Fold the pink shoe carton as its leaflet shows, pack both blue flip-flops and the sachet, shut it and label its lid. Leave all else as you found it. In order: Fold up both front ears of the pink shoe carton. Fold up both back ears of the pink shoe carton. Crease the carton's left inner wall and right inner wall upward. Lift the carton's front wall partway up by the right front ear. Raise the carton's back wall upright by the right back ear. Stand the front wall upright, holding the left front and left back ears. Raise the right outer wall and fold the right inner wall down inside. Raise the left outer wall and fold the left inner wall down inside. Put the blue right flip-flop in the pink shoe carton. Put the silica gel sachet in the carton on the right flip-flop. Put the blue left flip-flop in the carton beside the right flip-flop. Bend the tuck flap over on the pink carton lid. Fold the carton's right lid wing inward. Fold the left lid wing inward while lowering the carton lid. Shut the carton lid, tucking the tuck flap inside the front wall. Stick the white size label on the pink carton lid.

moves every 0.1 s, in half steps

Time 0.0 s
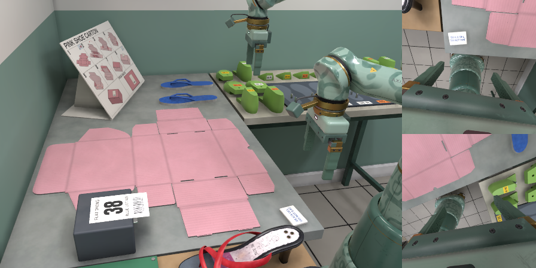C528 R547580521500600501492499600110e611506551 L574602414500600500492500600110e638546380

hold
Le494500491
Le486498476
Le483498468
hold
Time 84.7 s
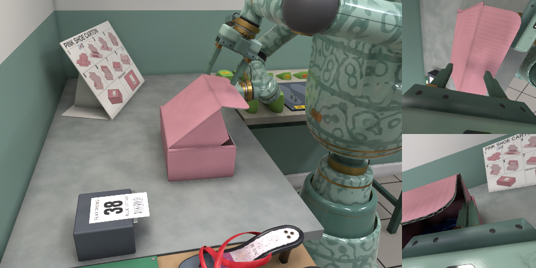C528 R505596502401507486486507599002e558584581 L518574472458591491589542518072e552516405

L498544511
L498524500
L500510500
hold
hold
R498500500500500498518
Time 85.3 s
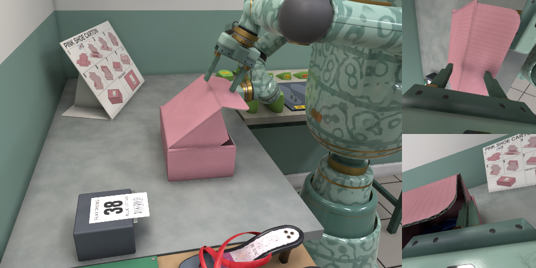C528 R505597502401507486486507599002e558584581 L518578472458590492589543517072e551521406

hold
R500498500
hold
R502498500500500498506
R517496507504490497500
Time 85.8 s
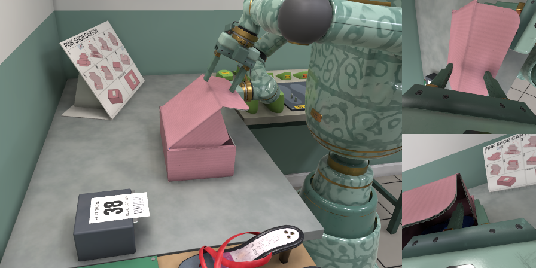C528 R505597502401507486486507599026e558584581 L518578473458590492589543517072e551521406

R541492515508478497500
R556490521511472494500
R557492523511470494500e507440566
R519502543523476490500e503422568
R469518570540488483474e501406567 L500500498
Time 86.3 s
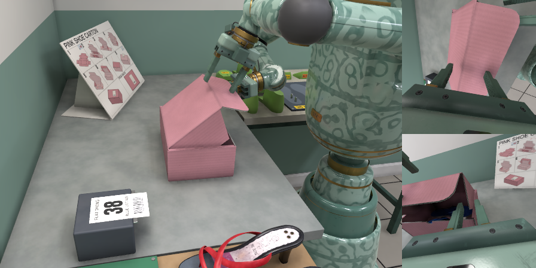C528 R515595509407516466465496593026e560570597 L518578472458590492589543517072e551521406

R444516564551486477500
R441504538557476474500
R447494521558470472500
R450488514558466470500
R450486514558466470500
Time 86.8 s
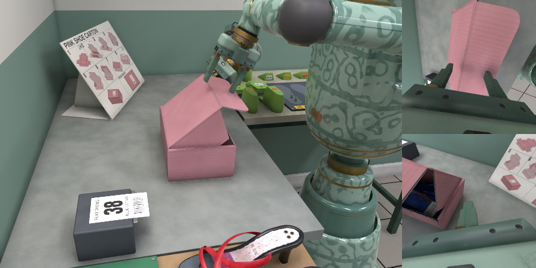C528 R502597519421550465445466576000e557547606 L517578472458590492589543517072e551521406

R450486516558466470500
R452488516558466468500
R452486518558466468500
R442492504548462470500
R428502482534458472500
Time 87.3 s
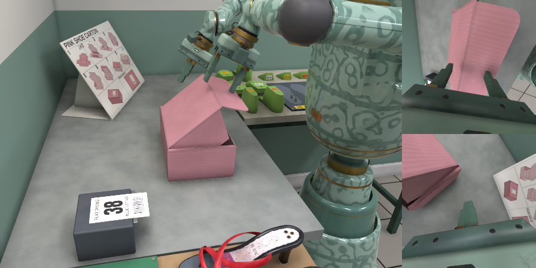C528 R487593523449584479416457532000e544534597 L517578472458590492589543517072e551521406

R417510463520458474500e433484416
R411514452510458474500
R415516451504462477500
R424516456503466481500
R436518454501470484500
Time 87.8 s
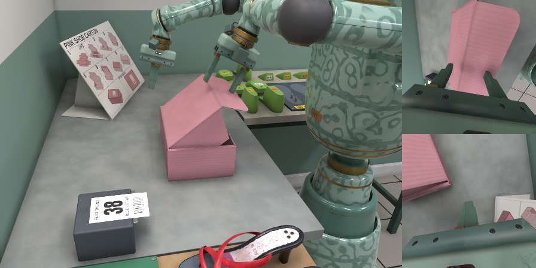C528 R462597512481596478403478489000e527535571 L517578472458590492589543517072e551521406

R471522434500482490500
R506528412
R522530401
R528532400
R535532405e497510444 L498506500
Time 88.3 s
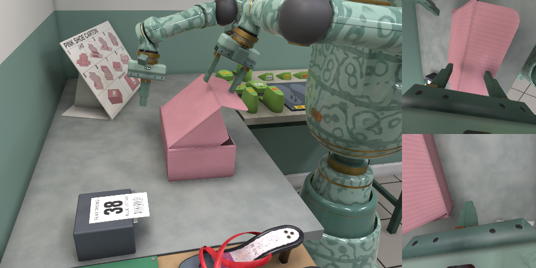C528 R461604489488596477403483481000e523540548 L517578472458590492589543517072e551521406

R542530414e501506455 L496512499
R548524437 L498518500
R551516463 L502522500
R546510484 L504530501
R534502496 L500532500
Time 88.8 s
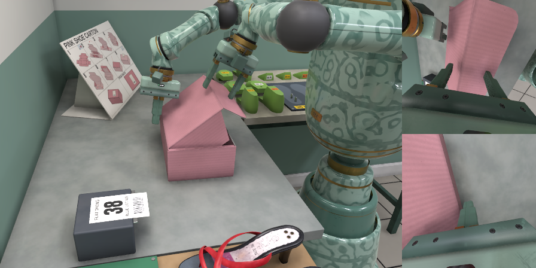C528 R472609475487596477403483481000e523541544 L517583472458590492589543517072e550525406

R518498499 L492532499
L488530498500500500504
L485532496
L487536496500500500487
L487524496
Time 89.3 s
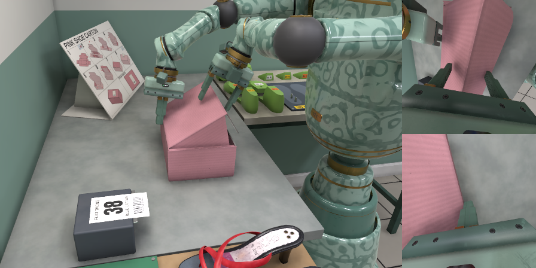C528 R475610474487596477403482481000e523540545 L515592472459591492589542517077e550532406

L488508498498500502488
L496510499
L504522501500500502497
L508528501
L508528501
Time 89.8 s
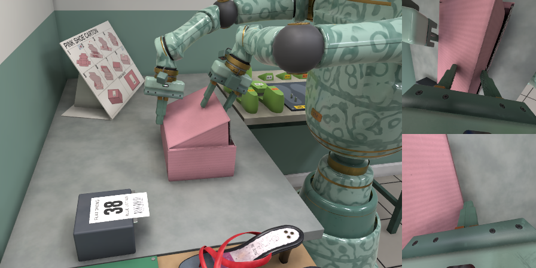C528 R476609474487596477403482481000e523540545 L514597472458590492589543517055e550535406

L506518501
R502500500 L502508500
L500504500500500498500
L500502500
hold
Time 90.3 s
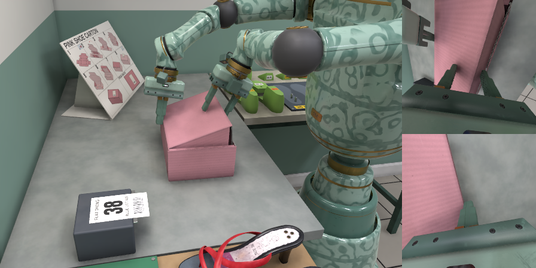C528 R476609474487596477403482481000e523540545 L515599472458590492589543517055e550536407

hold
L506508501500500500511
L511514502500500500525
L517520503
L521522503500500498508
L521532505
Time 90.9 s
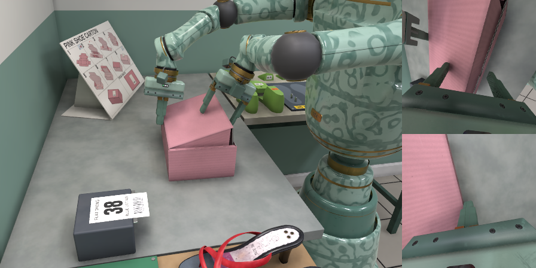C528 R476610474487596477403483481000e523541545 L518603472458590492589543517088e550538407

L517540503
L512538502
L508532501
L504522501
R499494506 L502514502
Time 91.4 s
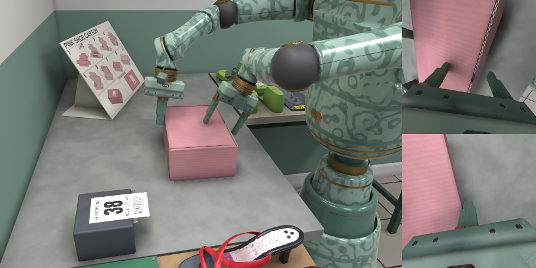C528 R476610474487596477403483481000e523541545 L520611473458590491589543517088e551543408

R485482541
R470466576 L502502500
R472446590 L504462499501500496500
R492432584 L503418491502500498500
R530428568503500493500e511452569 L501414455503502504500e511450443
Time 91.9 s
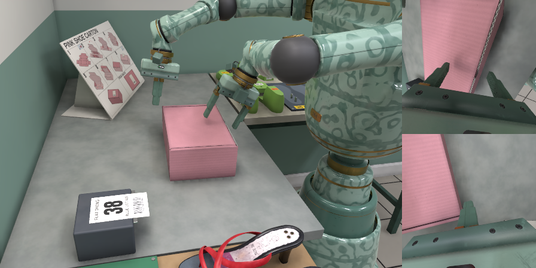C528 R471599492487596476403482481000e524535560 L520603472457590492588543517088e550538406

R565438548504500485500e514452559 L501442419503502508460
R593454523504500477500e513460544 L498464393504502510460
R603470507506500475500 L499476387504504510460
R571486500505498481500 L502482388504504510482
R528496499 L499482387504504512500
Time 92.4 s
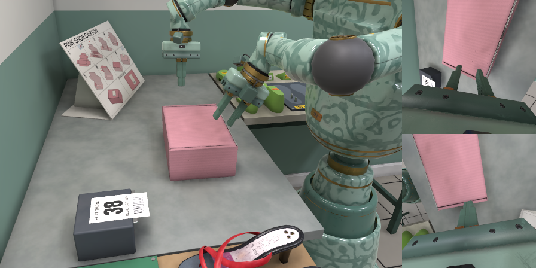C528 R491588498502598480402498480000e527526571 L520593446450586497585550516034e564534378

L497480387504502512500
L496482387502502512500
L486492393501502516500
L471504397498502525500
L448520405495500531500
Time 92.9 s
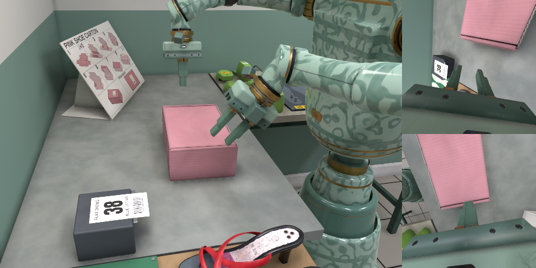C528 R492588498504598480402500480000e527526570 L516590416437578500577562515034e590537356

L431532414492496538500
L423538417491496542500
L424538419491496542500
L426538419491496542500e507546507
L431536428492498540500e498546512
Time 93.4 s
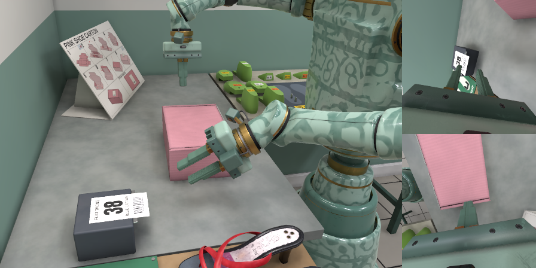C528 R492588498504598480402500480000e527526570 L499599395416554493553584512034e597548355

L456524457496500525500
L486508486500500510500
hold
hold
hold
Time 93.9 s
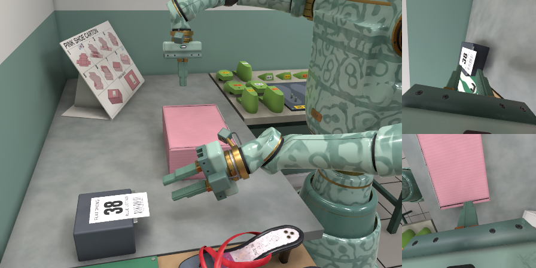C528 R492588498504598480402500480000e527526570 L491603387409540491539591509034e597552356

hold
L500500502
R500500500 L498500502
R500500498 L498500502
hold
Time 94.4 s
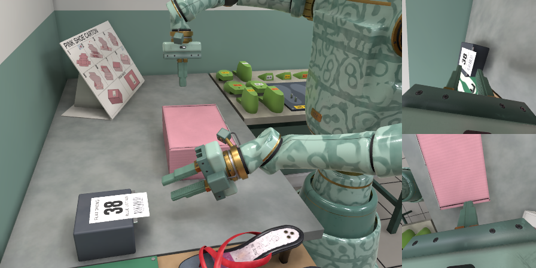C528 R492588498504598480402500480000e527526570 L491603387409540491539591509034e597553356

hold
hold
L470526493
L439550486
L435546488
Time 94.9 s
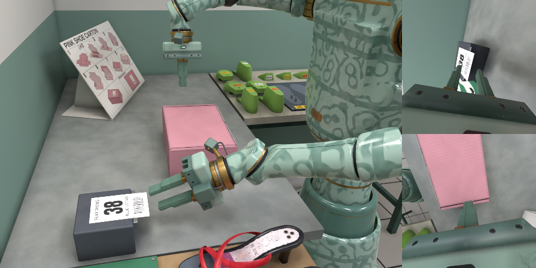C528 R492588498504598480402500480000e527526570 L482610386409540492539591509034e592556360

L448526492498500500492
L473510496
L492502499500500500474
hold
hold
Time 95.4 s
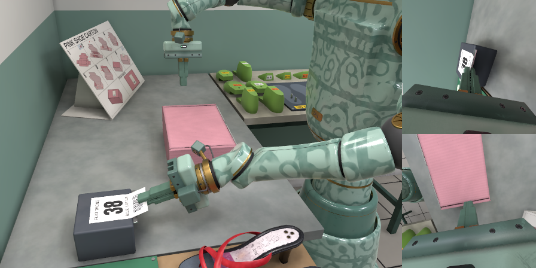C528 R492588498504598480402500480000e527526570 L477609385408537491537593508000e587558364

hold
L504518501
L504492501
L505456503
L511412514e502436475
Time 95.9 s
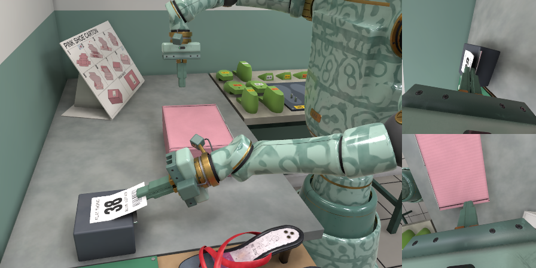C528 R491589498504598480402500480000e527526570 L477604385409540491539592509000e587555362

L522394533e504434477
L535414563500502498500e506456485
L548446591500504498500e501484496
L554460605500504500500e492498503
L556462608500504502500e484504511
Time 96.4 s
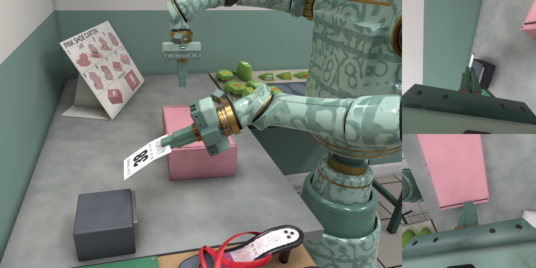C528 R492588498504598480402500480000e527526570 L488586406409540493540591508000e588546359

L555466613500504502500e473512519
L552474615500504502500e459520531
L542488619
L532500622499502504500
L531506625
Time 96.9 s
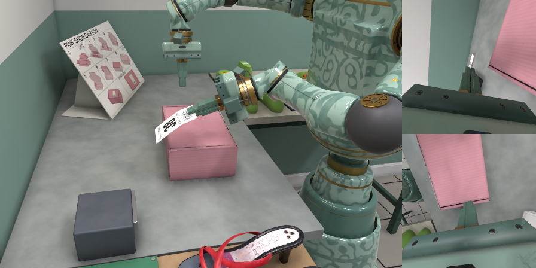C528 R491588498504598480402500480000e527526570 L500582437408538496538592506000e576554370

L530508623499500504500e443560595
L530508621499500506500e452560603
L530510623501500506500e462562612
L528510621501500504500e473558616
L527508613499500504500e482550612
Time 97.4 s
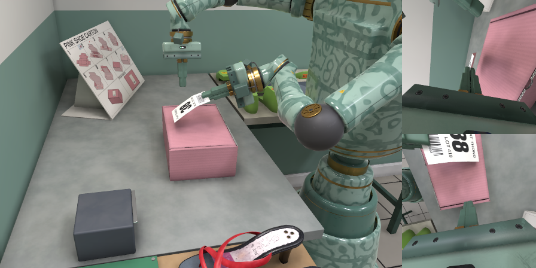C528 R492588498504598480402500480000e527526570 L508585470406535495534594506000e564570398

L518504572e491528570
hold
L502498500
hold
L500502500
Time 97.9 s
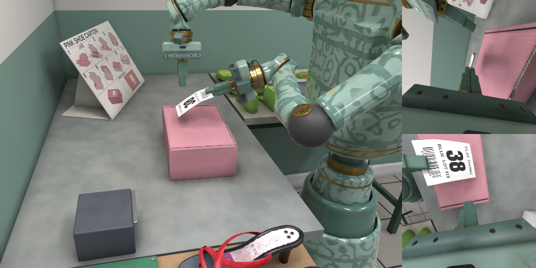C528 R492588498504598480402500480000e527526570 L509586476406534495534594506000e563574407

L498520498
R501502494 L499538494
R500512462500502500500 L504544497
R500522429 L508538501
R500528413 L512534502
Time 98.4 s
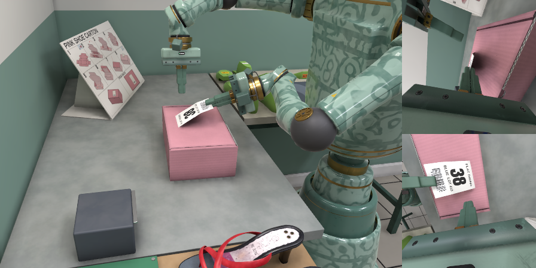C528 R491592488504598480402500481000e525528563 L510595476406534495533594506000e565576406

R500532413500502500500 L512532500e506508501
R502548425 L511530502501500504500e504506501
R505562442 L509526503499500508500
R505560467 L506524501498500511500
R502546488 L504516501498500511514
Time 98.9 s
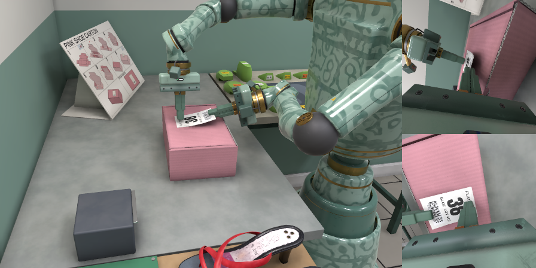C528 R492605473504598480402501481000e522536546 L512603476404528495527596505001e567579407

R502524500 L504504501499500508500
L508492501
R500512502 L521490492
L533486478500500498500
L537480453501500494500e518498450
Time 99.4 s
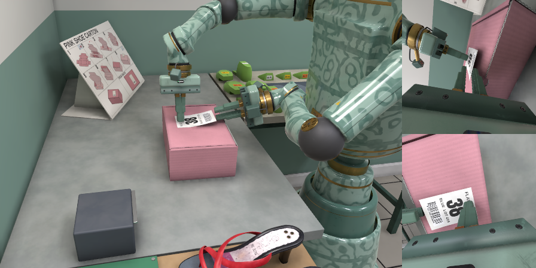C528 R492606473504598480402500482000e522537546 L517601474403525495525597505014e570581405

L532476436502500489500e519488434
L518482452
hold
R500512502500500500500 L498498498
hold
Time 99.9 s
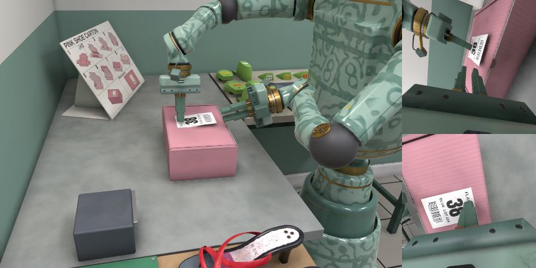C528 R492606473503598480402500482000e522537546 L521597465405530495530595506014e572579396

hold
hold
hold
L498500498
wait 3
R500500502 L496492452502502489510
R507488503 L494486404505506481500e517430392
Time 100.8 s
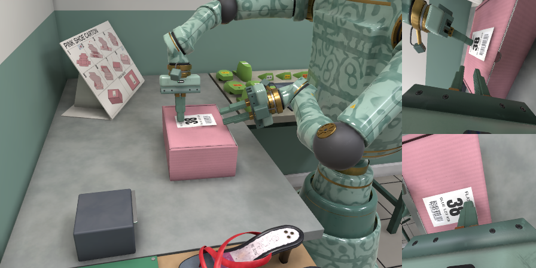C528 R492606473504598480402500481000e522537546 L520597461406533496533594506023e573577391

R542486507e500478526 L491482382506506477500e528404376
R573492514 L489480384504502475516e538400388
R557510515 L479478388502494473500e540406410
R521522507 L468482390497488470500e534416436
R502518500 L457484388494484466500e525424455
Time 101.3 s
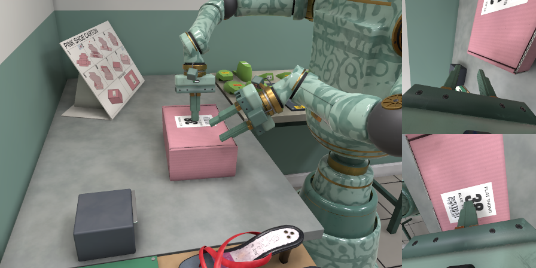C528 R502606475503598480402499482000e523535552 L514591427418557494556582509040e582552364

R500510500 L458484395494482466500
R500500500 L475488437496488478500
R506488501 L492496479
R542486507 L500498498
R573492514
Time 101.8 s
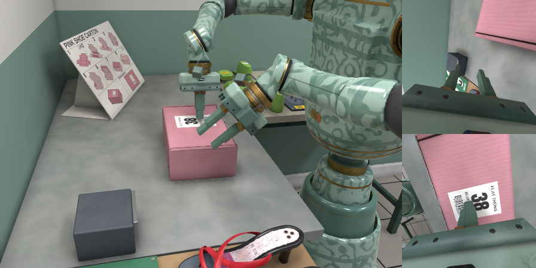C528 R508604476504598480402500482000e523533554 L509589416427567487566574512040e584543360

R555510511
R519522505
R502518500
R500508500
R500494500
R499472504
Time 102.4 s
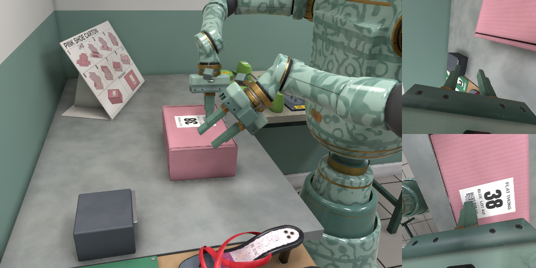C528 R513606477504598480402500482000e523533556 L510589416427567487566575512040e584543360

R489438520
R481416542500500500540
R470422564
R465440581
R462452591
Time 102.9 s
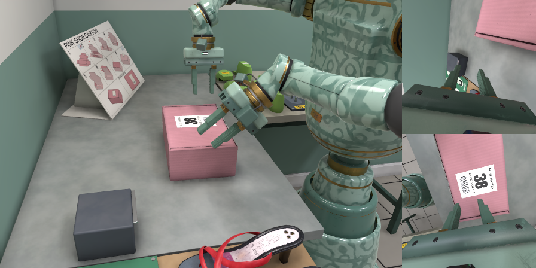C528 R507588489503598480402500482040e526524569 L510589416426567487565575512040e584543360

R463456595e530482568
R463460595e533480565
R464464589
R477478557
hold
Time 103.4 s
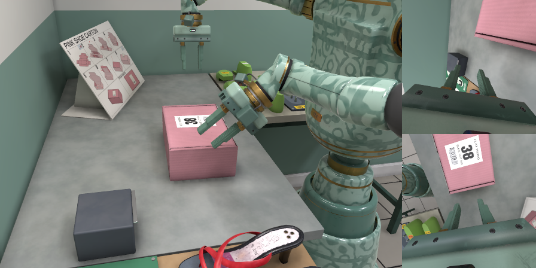C528 R498578512504598479402500482040e534520584 L510589416427567487565575512040e584543360

R500498500
hold
hold
hold
hold
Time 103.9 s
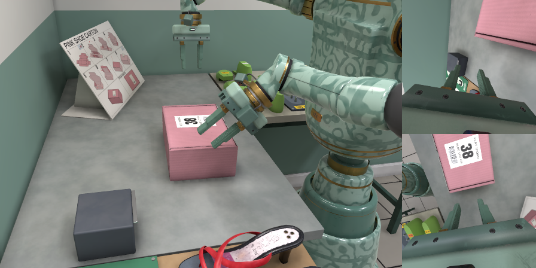C528 R498578512504598480402500482040e534520584 L510589416427567487565575512040e584543360

L502500500
hold
hold
hold
hold
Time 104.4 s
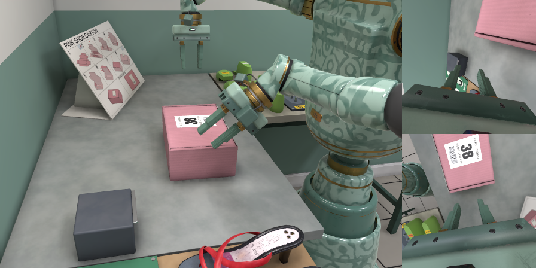C528 R498578512504598480402500482040e534520584 L510589416427567487565575512040e584543360

hold
hold
hold
hold
hold
